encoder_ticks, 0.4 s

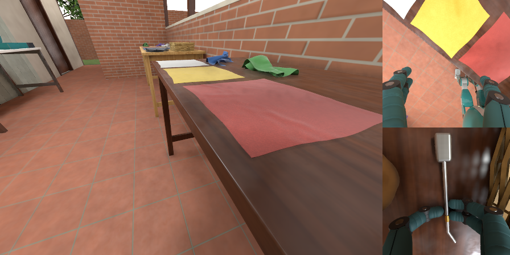R joints 95 72 -67 74 94 -88 -125, 589 -356 0, -6 4 -100, -86 51 7, 8, tips 0 -13 129, 12 12 131, -12 12 131. L joints 101 89 -40 103 -74 115 -45, 462 340 226, 0 0 -100, 0 -100 0, 126, tips 0 75 145, 12 -74 147, -12 -74 147. Torso joints 368. Base. Head 34 34. Camera 166 50 108, 68 47 -56, 57 -82 0
3134,2866,1289,2895,3120,1052,630,8,0,-13,129,12,12,131,-12,12,131,3199,3055,1592,3218,1209,3356,1536,126,0,75,145,12,-74,147,-12,-74,147,368,0,0,2048,2440,2439

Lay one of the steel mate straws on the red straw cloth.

3134,2866,1288,2894,3120,1052,629,0,0,-9,128,12,6,130,-12,5,130,3199,3055,1592,3218,1209,3356,1536,126,0,75,145,12,-74,147,-12,-74,147,368,0,0,2048,2440,2438
